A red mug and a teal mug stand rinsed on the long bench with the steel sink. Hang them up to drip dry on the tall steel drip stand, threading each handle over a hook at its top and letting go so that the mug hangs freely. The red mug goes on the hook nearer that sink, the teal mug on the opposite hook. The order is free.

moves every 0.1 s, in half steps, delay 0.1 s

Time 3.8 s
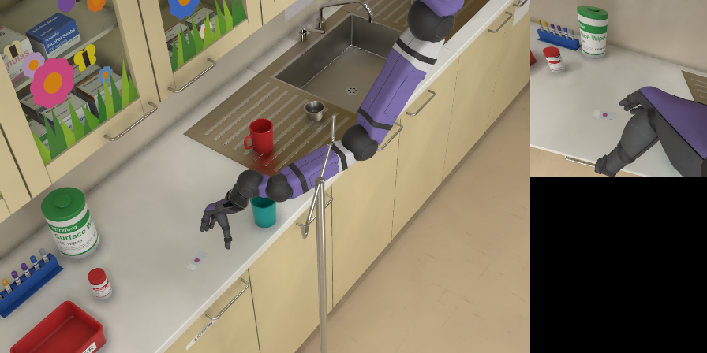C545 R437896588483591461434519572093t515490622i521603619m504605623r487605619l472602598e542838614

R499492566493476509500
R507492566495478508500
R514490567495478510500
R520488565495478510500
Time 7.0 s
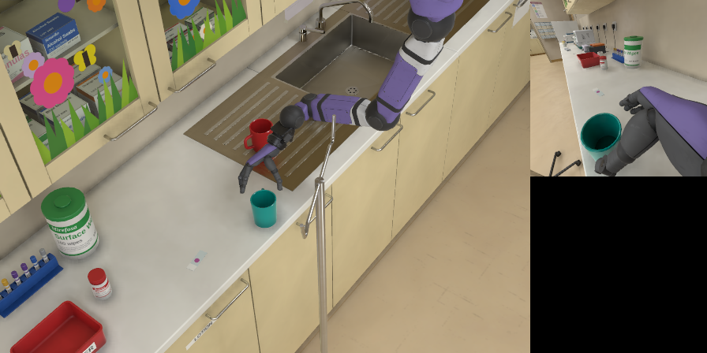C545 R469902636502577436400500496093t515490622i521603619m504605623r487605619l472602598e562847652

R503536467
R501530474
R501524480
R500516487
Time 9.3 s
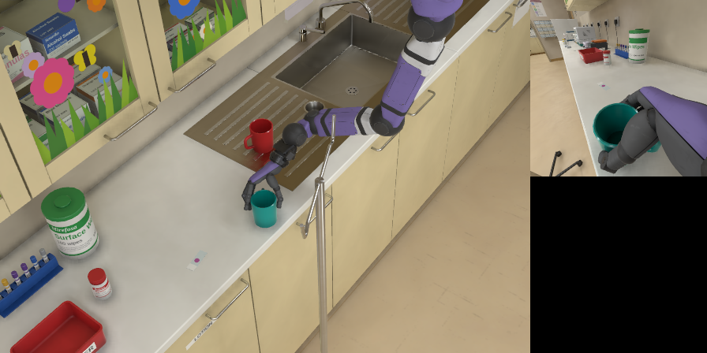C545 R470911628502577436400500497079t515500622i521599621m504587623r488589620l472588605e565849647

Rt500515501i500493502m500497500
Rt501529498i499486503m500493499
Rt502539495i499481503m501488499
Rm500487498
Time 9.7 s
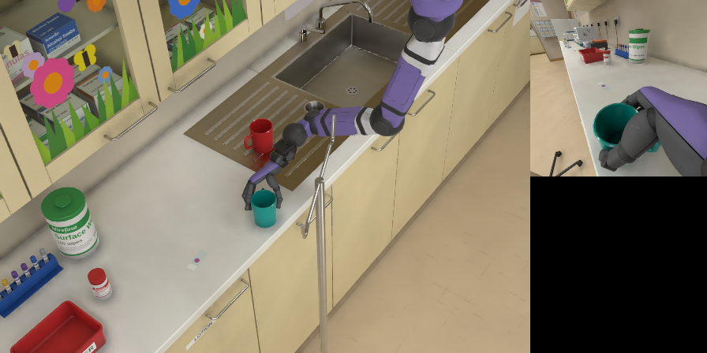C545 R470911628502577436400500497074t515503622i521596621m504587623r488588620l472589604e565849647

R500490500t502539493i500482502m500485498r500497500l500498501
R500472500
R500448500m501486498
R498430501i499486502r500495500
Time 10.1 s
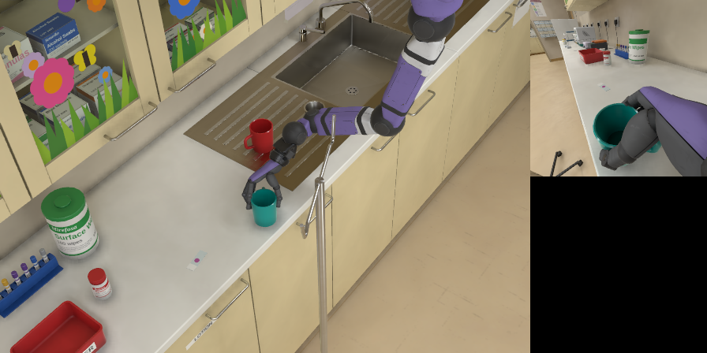C545 R470909628502577436400500497071t515503623i521592622m503586623r488587620l472587605e565849647

R497422492501498504500
R491424482500496506500
R492434471499496509500
R490444472499496509500
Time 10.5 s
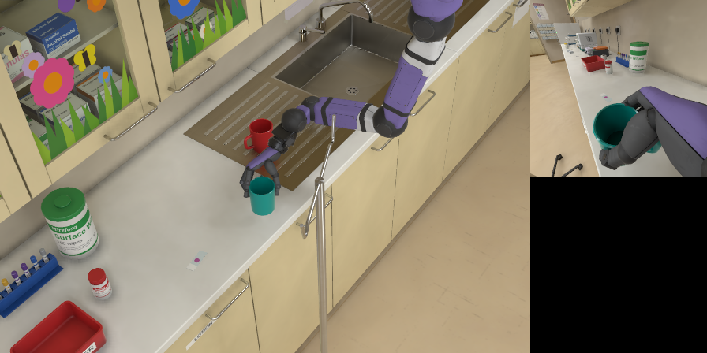C545 R469894626501577436400498496072t515503623i521593622m504586623r487585620l472587605e567849646

R495458476499496509500
R494470483
R498482488500498504500
R497488492
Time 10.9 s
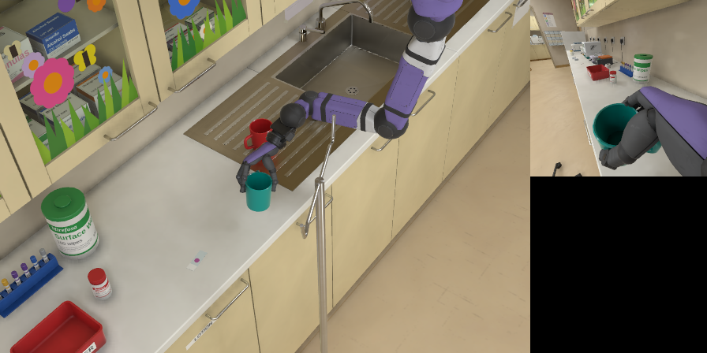C545 R468885621498577436401492493072t515503623i521593622m504586623r487585620l472587605e567850645

R499492496
hold
R500498500
hold
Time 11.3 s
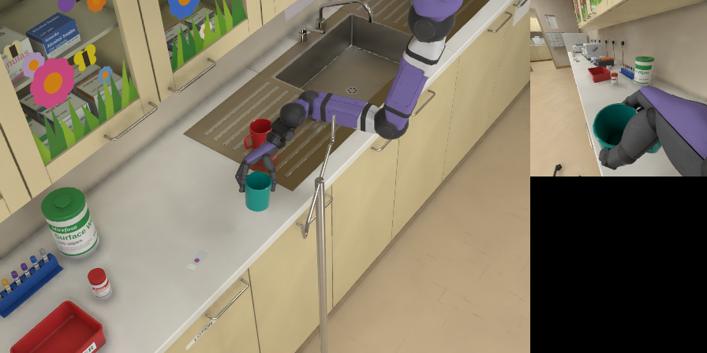C545 R467883620497577436401491493072t515503623i521593622m504586623r487585620l472587605e567850644

hold
R496478484500500506500
R496454465500500513500
R496432448500498517500
R495418440501498519500
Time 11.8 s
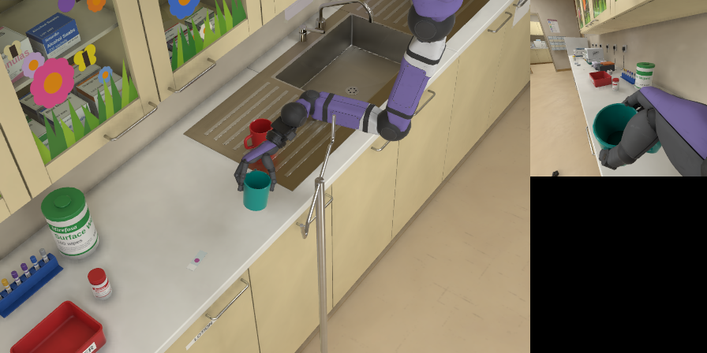C545 R467877615493576436401485493072t515503623i521593622m504586623r487585620l472587605e569850643

R495410434499498522500
R499408432498498522500
R500406436498500522500
R500404436498500522500
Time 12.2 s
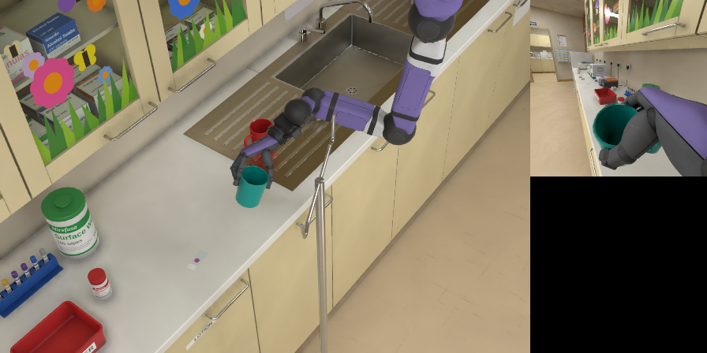C545 R466858602483574435405470491072t515503623i521593622m504585623r487585620l472587605e572851639

R502404435498498522500
R503404437498498522500
R504404441496498523500
R506404440495498521500
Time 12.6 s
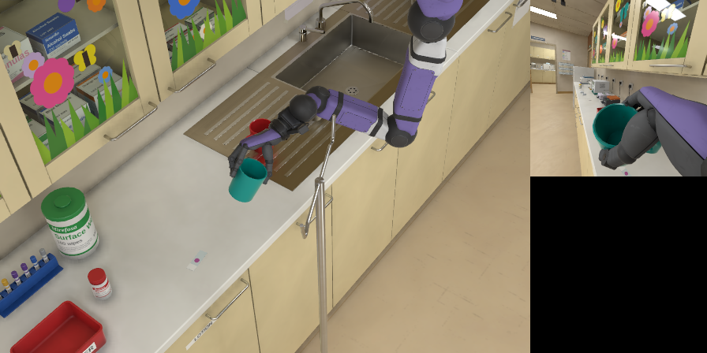C545 R466838588472570434411456491072t515503623i521593622m504585623r487585620l472587605e572851637

R506402442495498521500
R508402442497498520500t501540492i500486502
R508402442498496522500
R508402442496496523500
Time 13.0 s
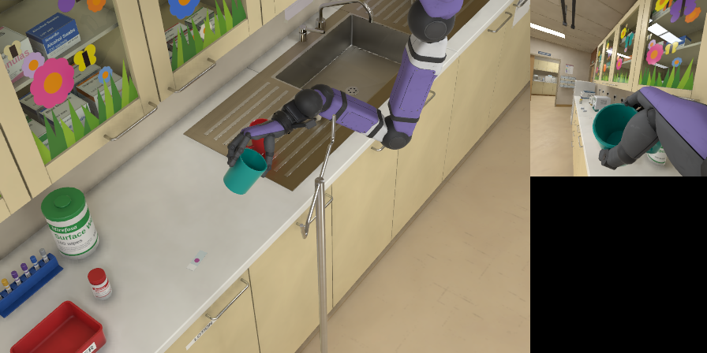C545 R468817576463563432419443491071t515503623i521593622m504585623r487585620l472587605e568850635

R511402443495496521500
R512402445495496521500
R511400443495496521500
R513404442496496518500
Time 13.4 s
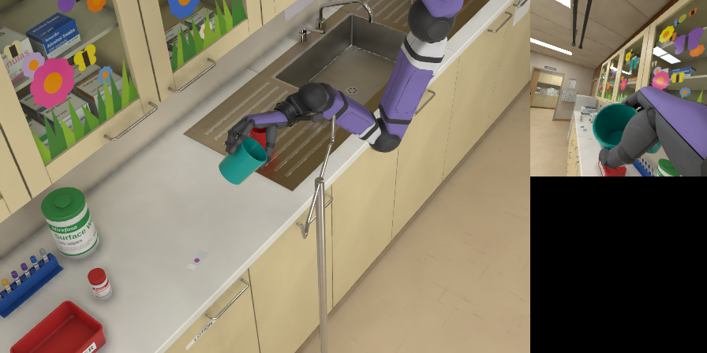C545 R470797564456555429429431491071t515503623i521593622m504585623r487585620l472587605e561848630

R515402443496496518500
R513402444496496518500
R513402444496496518500
R513400444496496518500
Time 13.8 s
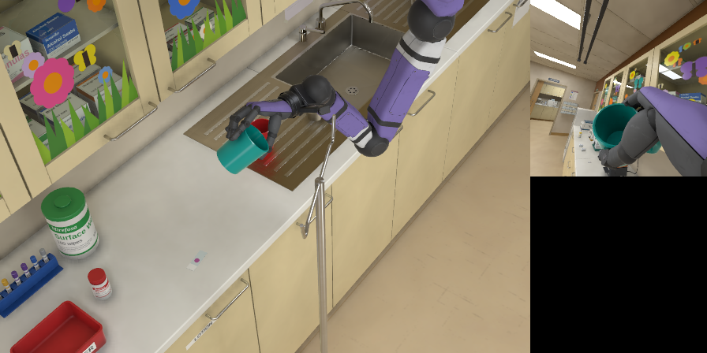C545 R473776551452547426438422491071t515503623i521593622m504585623r487585620l472587605e551844622

R516400445496496518500
R513402444495496517500
R516402445497494516500
R516400445497494516500
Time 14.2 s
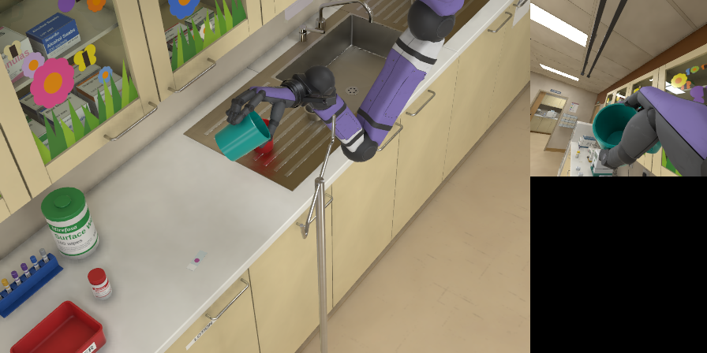C545 R476755539449539423448415491071t515503623i521593622m504585623r487585620l472587605e541836609

R516400445497496516500
R517402443499496515500
R522402443499496515500
R524402442499496515500
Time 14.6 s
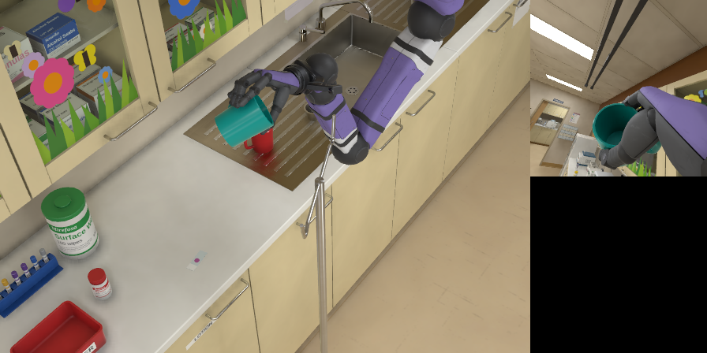C545 R479734528448533421458410490071t515503623i521593622m504585623r487585620l472587605e533824595

R527408439501494515500t500539492
R528410437503494514500
R533414433503494514500
R539418426503494514500
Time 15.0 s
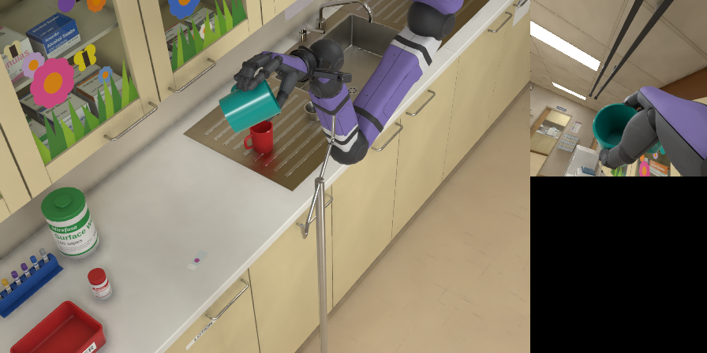C545 R485715514448529420467406488071t515503623i521593622m504585623r487585620l472587605e531810580

R542428423505494513500
R546436417506494515500
R548448410507494514500
R550458405509494514500
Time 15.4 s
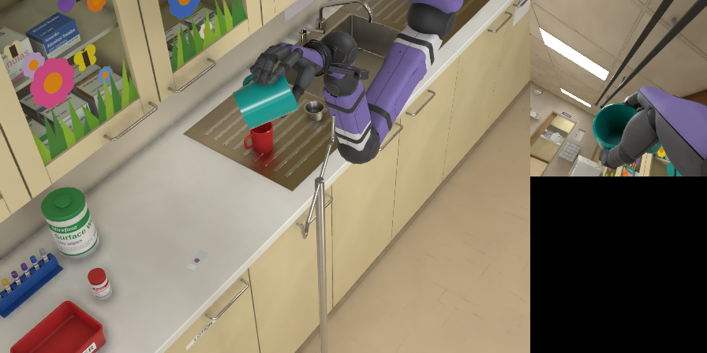C545 R494701498449527418477404483071t515503623i521593622m504585623r487585620l472587605e536796566

R551468402509496514500i500487502
R551478400509498514500
R549490395510498516500
R544498394509498518500
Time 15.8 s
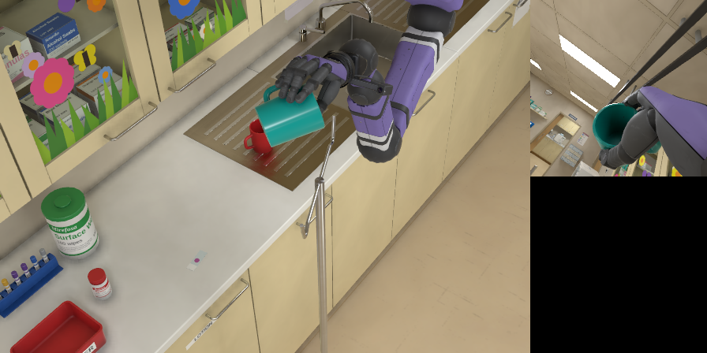C545 R504695477449528419486404475071t515503623i521593622m504585623r487585620l472587605e546785555

R540508394509500520500
R537516393509500520500
R530526391508502521500
R523538394506502523500
